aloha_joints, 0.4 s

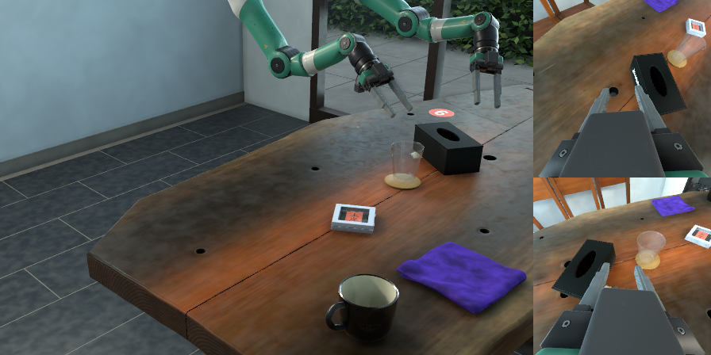R joints -29 33 85 161 65 -149, 568 28 144, 83 11 -55, 3 -99 -16, 46. L joints 20 58 46 -145 76 142, 623 279 146, 58 -38 -72, -37 -91 18, 48. Torso joints 193. Base. Camera 1823 -969 671, -82 39 -42, 44 90 0
[0.345, 1.011, 0.799, -2.529, 1.329, 2.482, 0.60, -0.500, 0.583, 1.484, 2.806, 1.130, -2.592, 0.58, 0.193, 0.000, 0.000, 0.000]

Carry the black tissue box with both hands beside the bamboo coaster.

[0.345, 1.011, 0.796, -2.528, 1.327, 2.480, 1.00, -0.503, 0.583, 1.485, 2.796, 1.134, -2.582, 1.00, 0.193, 0.000, 0.000, 0.000]
